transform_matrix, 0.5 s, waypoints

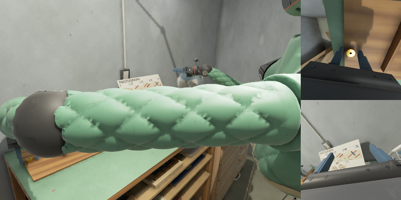R 623 -668 1183, 100 -3 -7, -5 -97 -23, 110. L 1013 254 904, 0 0 -100, -55 -84 0, 44. Camera 308 676 1345, 35 -89 -28, -93 -37 0
right matrix: 0.065 -0.047 0.997 0.623 -0.235 -0.971 -0.030 -0.668 0.970 -0.233 -0.074 1.183; gripper: 0.110
left matrix: 0.836 -0.549 0.002 1.013 -0.549 -0.836 -0.002 0.254 0.003 0.000 -1.000 0.904; gripper: 0.044

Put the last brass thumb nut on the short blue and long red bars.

right matrix: 0.065 -0.047 0.997 0.623 -0.235 -0.971 -0.031 -0.667 0.970 -0.232 -0.074 1.183
left matrix: 0.836 -0.549 0.000 1.014 -0.549 -0.836 -0.001 0.255 0.001 0.000 -1.000 0.903; gripper: 0.000
